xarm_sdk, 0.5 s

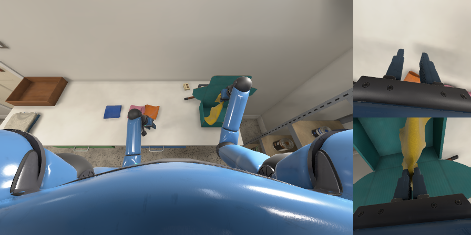R 544 -301 246, 31 0 -95, 0 100 0, 10. L 423 180 72, 7 -24 -97, 0 97 -25, 34. Base. Head 0 63. Camera 94 0 872, 46 0 -89, 0 -100 0
right.set_servo_cartesian([543.7, -301.4, 245.9, 179.7, 18.1, 179.8])
right.set_gripper_position(88)
left.set_servo_cartesian([422.8, 180.2, 72.0, -165.8, 3.8, -179.3])
left.set_gripper_position(307)
base.move(0.0, 0.0, 0.0)
head.move(0.0, 62.9)

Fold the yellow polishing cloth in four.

right.set_servo_cartesian([543.7, -301.4, 245.9, 179.7, 18.1, 179.9])
right.set_gripper_position(46)
left.set_servo_cartesian([422.6, 180.1, 72.3, -165.8, 3.8, -179.3])
base.move(-0.1, -0.2, 0.0)
